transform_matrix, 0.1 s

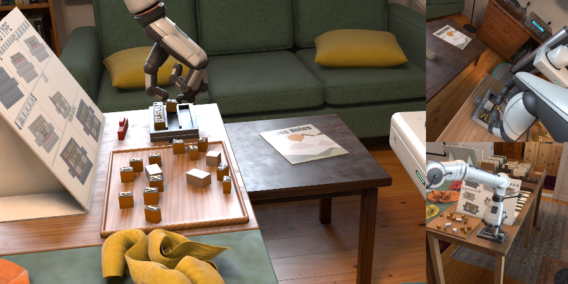R 635 -210 39, 27 3 -96, -95 -13 -27, 6, tips 25 47 155, 25 84 157, 9 64 89, -14 61 80, -31 59 72. Camera 503 997 474, 4 -91 -40, -100 -2 -5
matrix: 0.133 -0.954 0.269 0.635 -0.991 -0.129 0.035 -0.210 0.001 -0.272 -0.962 0.039; gripper: 0.006; thumb: 0.025 0.047 0.155; index: 0.025 0.084 0.157; middle: 0.009 0.064 0.089; ring: -0.014 0.061 0.080; little: -0.031 0.059 0.072

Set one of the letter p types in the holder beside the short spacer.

matrix: 0.133 -0.963 0.232 0.635 -0.991 -0.131 0.025 -0.211 0.006 -0.233 -0.972 0.035; gripper: 0.000; thumb: 0.026 0.055 0.152; index: 0.026 0.077 0.154; middle: 0.009 0.063 0.090; little: -0.030 0.059 0.073
